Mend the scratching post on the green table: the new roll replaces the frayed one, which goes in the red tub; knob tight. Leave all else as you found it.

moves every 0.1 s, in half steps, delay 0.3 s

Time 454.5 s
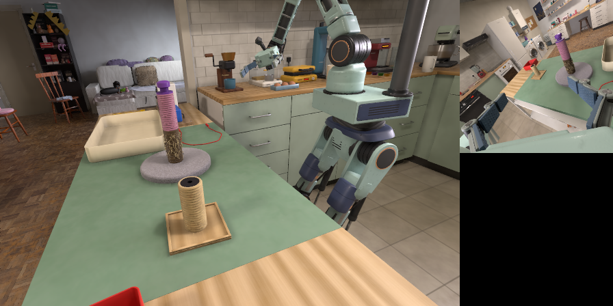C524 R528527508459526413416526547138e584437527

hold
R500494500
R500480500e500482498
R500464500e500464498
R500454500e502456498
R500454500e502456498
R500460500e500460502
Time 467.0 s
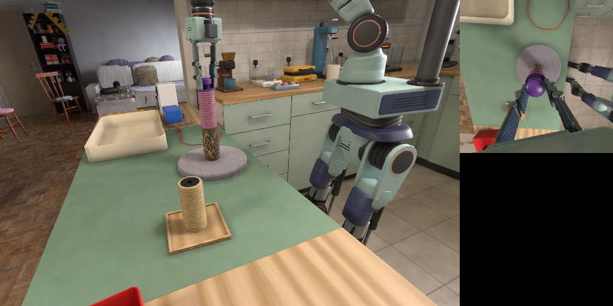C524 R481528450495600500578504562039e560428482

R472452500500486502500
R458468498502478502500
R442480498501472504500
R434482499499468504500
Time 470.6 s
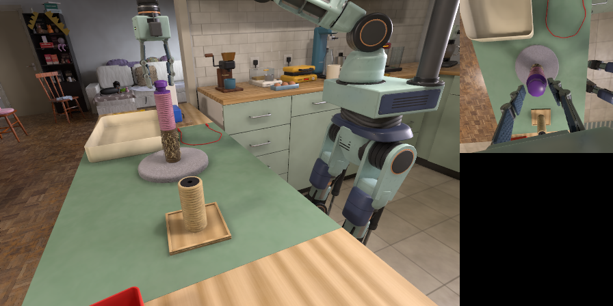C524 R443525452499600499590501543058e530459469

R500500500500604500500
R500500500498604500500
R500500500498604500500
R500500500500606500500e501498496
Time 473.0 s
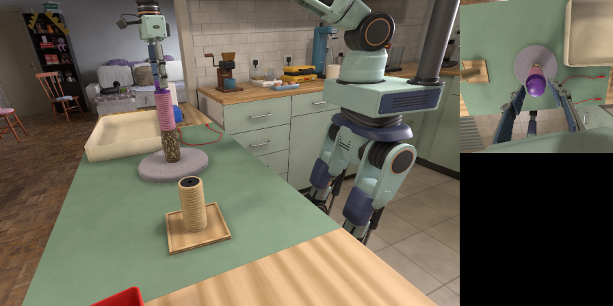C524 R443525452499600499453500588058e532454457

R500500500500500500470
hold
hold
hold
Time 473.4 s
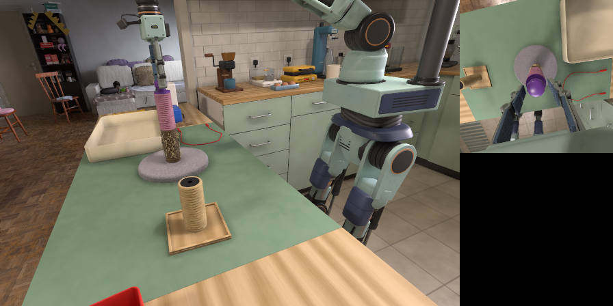C524 R443525452499600499456500590058e532454456

hold
hold
R500500502500492500500
R500500502500452500500
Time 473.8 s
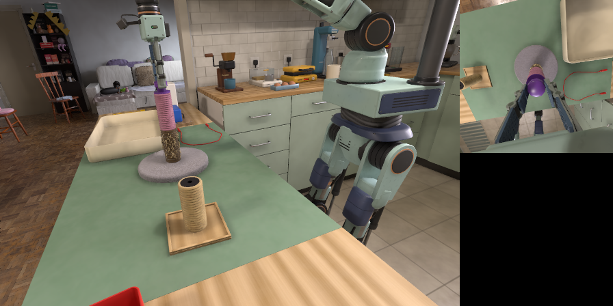C524 R443525452499600499457500590040e532454456

R500498502500412500500
R500498502502392500500
R500498502502388500500
R500498502502386500500
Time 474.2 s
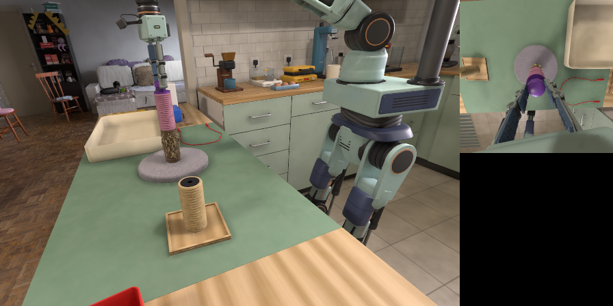C524 R443525452499600499437500577040e532454457

R500498502502388500500
R500498502502388500500
R500498502502390500500
R500498502502388500500e498504518
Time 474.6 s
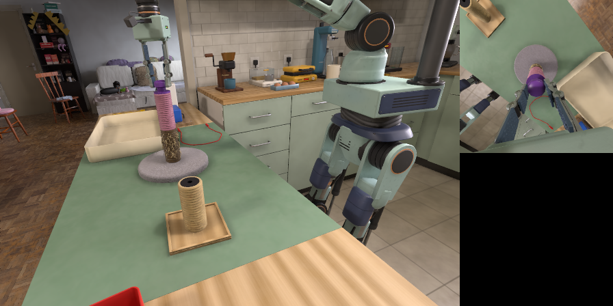C524 R444525452499600499400499505040e531455459

R500498502500386500500
R500496502500386500500
R498496502502388500500
R498496502502388500500
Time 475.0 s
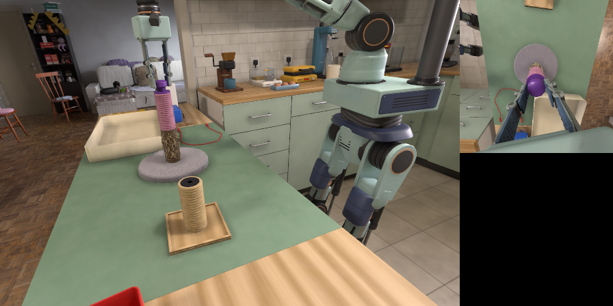C524 R444525452499600499429499429040e531455462

R498496500502390500500
R498496500502386500500
R498496500502390502500
R498496500502388502500
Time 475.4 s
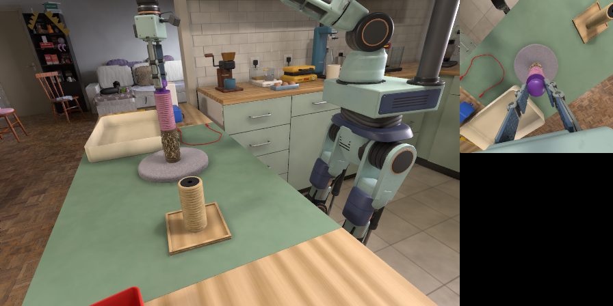C524 R444525452500600498505498400040e531456464

R498496500502386502500
R498496500502388502500
R500494500502390502500e500502514
R500494500502388502500
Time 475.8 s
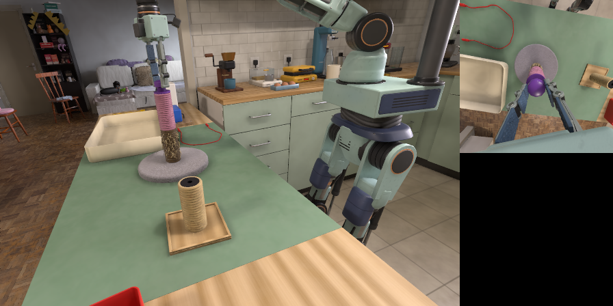C524 R444525452500600498578499437040e530458466

R500494500502386502500
R500494500500388502500
R500494500500388502500
R500494500500390502500
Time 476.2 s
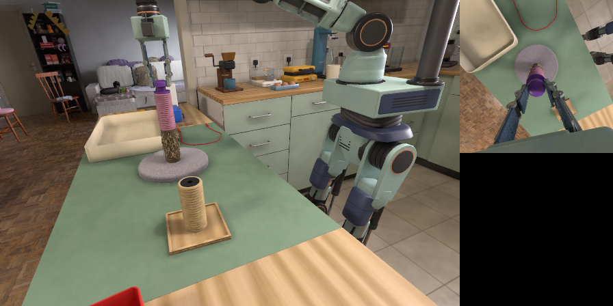C524 R443525452500600499599500515040e530459468

R500494500500388502500
R500494500500388502500
R500494500500396502500
R500494500500436500500e501506508
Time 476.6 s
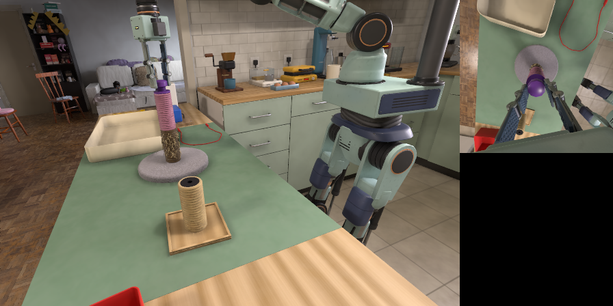C524 R443525452500600499555501584040e529460470

R500494500500476500500
hold
hold
R500494500500500500514
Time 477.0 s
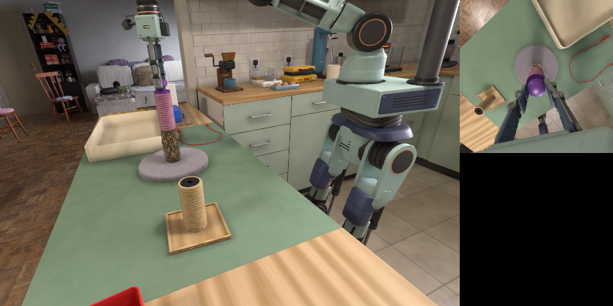C524 R443524452500600499498501600040e529461472

hold
hold
hold
R502502498500508500500
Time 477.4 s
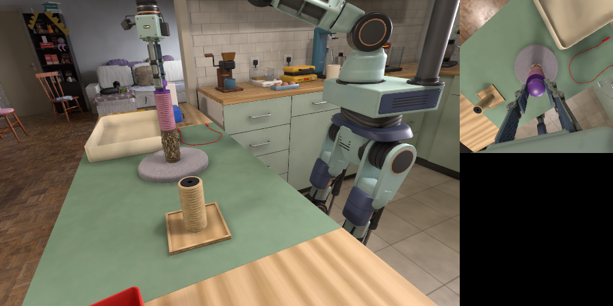C524 R443524452500600499497501600043e529461472

R502502500500548500500
R502500500498588500500
R500502500498608500500
R500502500500612500500
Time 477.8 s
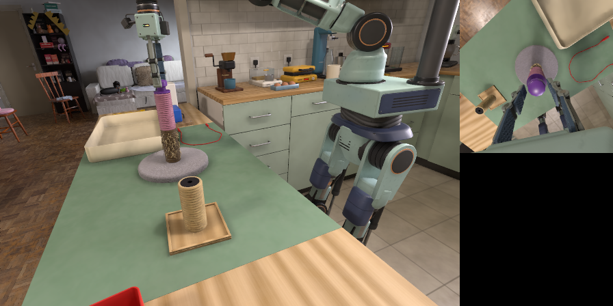C524 R443524452499600499503501600054e529461472

R500500500500614500500
R500500500500610500500
R500500500498612500500e501496496
R500500500498614500500
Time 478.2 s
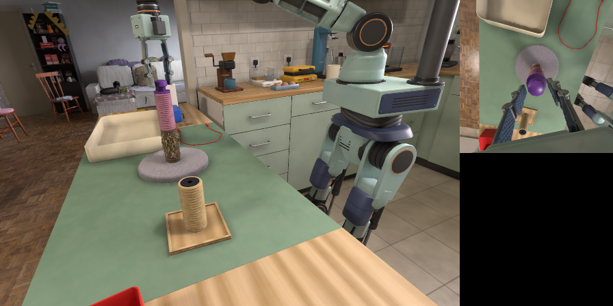C524 R444524452499600499574501568054e530459470

R500500502500614500500
R500502500500610500500
R500502498498610500500
R502500500498612500500
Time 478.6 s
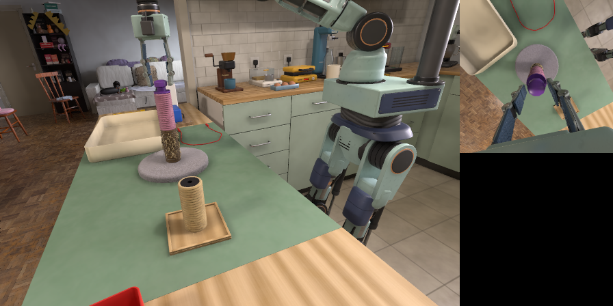C524 R444524452499600499599501490054e530458469

R502498500500612500500
R500500500500612500500e501498494
R500502500498612500500
R500502502498612500500
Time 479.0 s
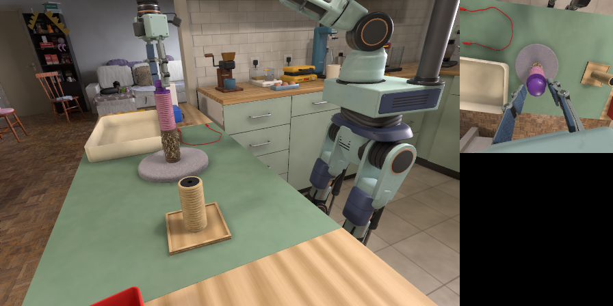C524 R444524452499600499559500420054e531456466

R500500500500612500500
R500500498500610500500
R500500500500610502500
R500500502498612502500
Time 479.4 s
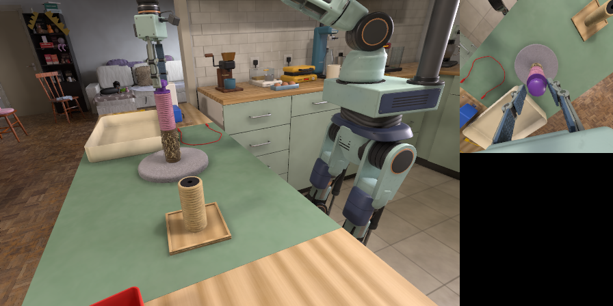C524 R444524452499600499480499402054e531456464

R500500500498612500500
R500500500498604500500
R500500500500564500500
hold
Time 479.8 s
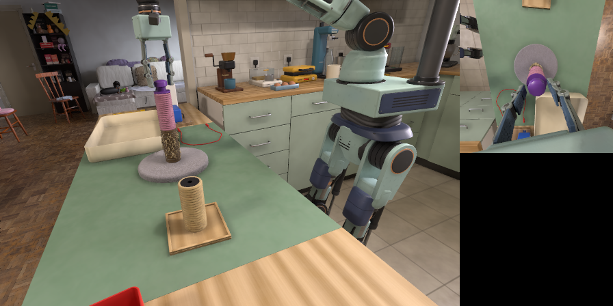C524 R444524452499600499413498450054e532454462

hold
R500500500500500500474
R500500500
hold
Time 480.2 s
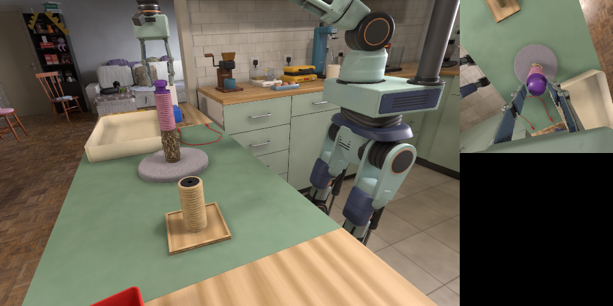C524 R444524452499600499401499487054e532454460

hold
hold
hold
R502500500500492500500
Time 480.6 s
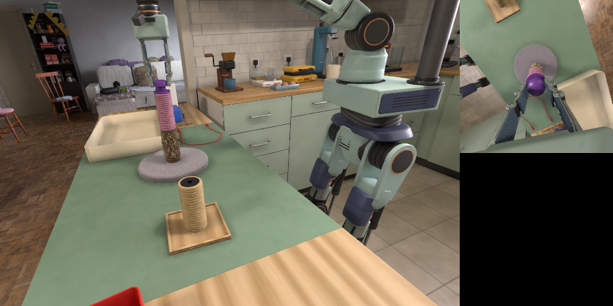C524 R444524452499600499401499487041e532454460

R502500500500452500500
R502500500500412500500
R502500500502394500500e496506518
R502500500502388500500
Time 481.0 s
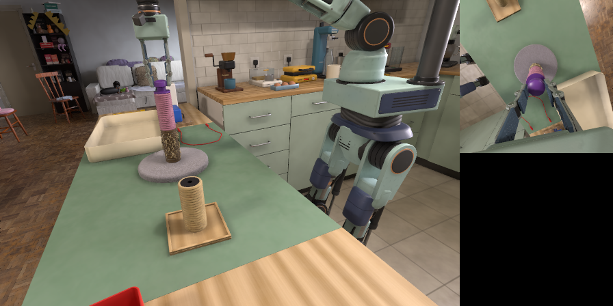C524 R444524452499600499402499480040e532454460

R502500500500388498500
R502500500502388498500
R502500500502386498500
R502498500502388498500
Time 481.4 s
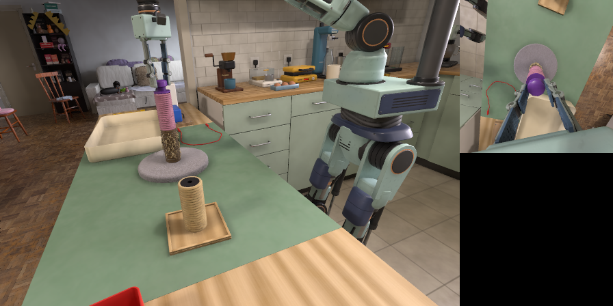C524 R444524452498600499445498416040e532455463

R502498500504388499500
R502498500504388501500
R502498500504388501500
R502498500504388501500
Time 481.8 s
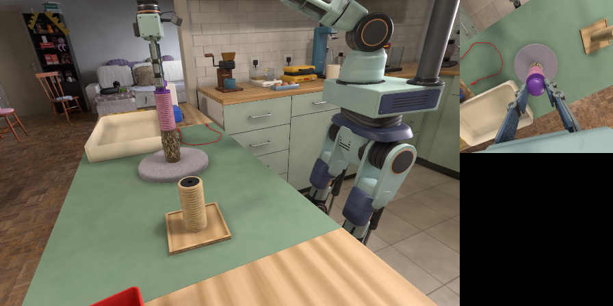C524 R443524452499600498526498403040e531456465

R502498500504390503500
R502498500502388502500e502500516
R502498500502386502500
R502498500502390502500
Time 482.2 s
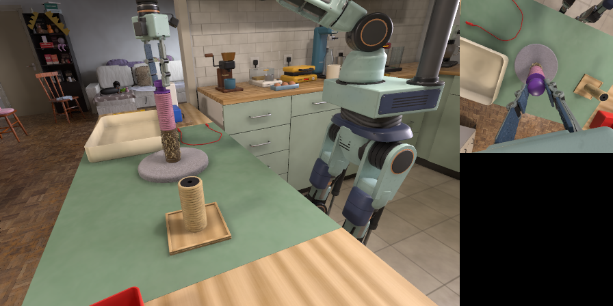C524 R443524452500600498589499454040e530458467

R502498500502388502500
R502498500502388502500
R502496500502388502500
R502496500500388502500
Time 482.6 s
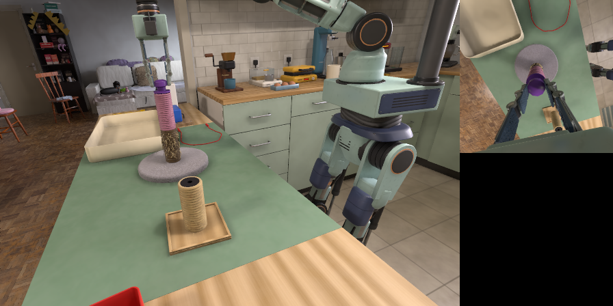C524 R444524452500600499594500535040e530459469

R500496500500388500500
R500496500500396500500e496512512
R500496500500434500500
R500496500500476500500
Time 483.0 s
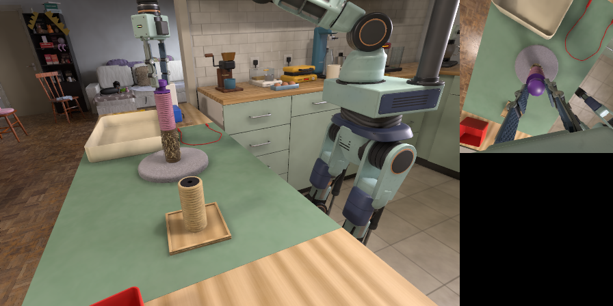C524 R444524452499600499536501593040e530459471

hold
hold
R500496500500500500514
hold
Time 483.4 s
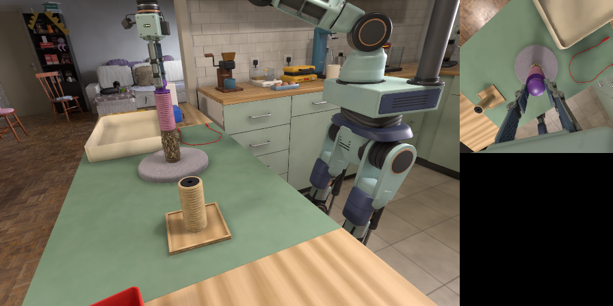C524 R444524452499600499497501600040e529461472

hold
hold
R500502500500524500500
R502502500500568500500
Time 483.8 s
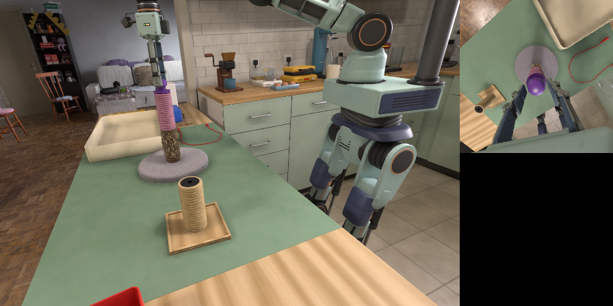C524 R444523452499600499497501600054e529461472

R500500500500600500500
R500500500498610500500
R500502500498610500500
R500500502500610500500
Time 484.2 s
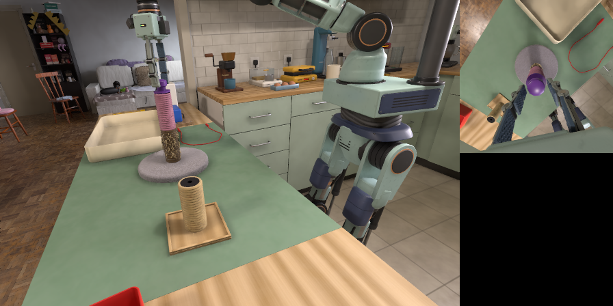C524 R444523452499600499531501595054e530460472

R500500500500614500500
R500500498500612500500
R500502500500610500500e503496496
R500500500500612500500
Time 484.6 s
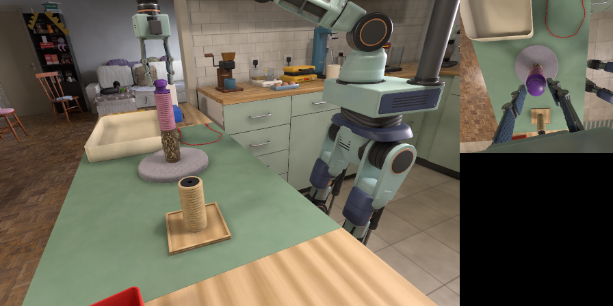C524 R444523452499600499591501541054e530459470

R500500502498612500500
R500500500498610500500
R500500500500610500500
R500500500500612500500
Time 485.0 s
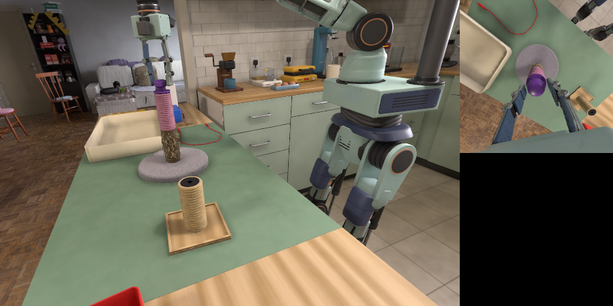C524 R444524452499600499591500459054e530457468

R500500500498610500500
R500502500498610500500
R500500500500610500500
R500500500500612500500
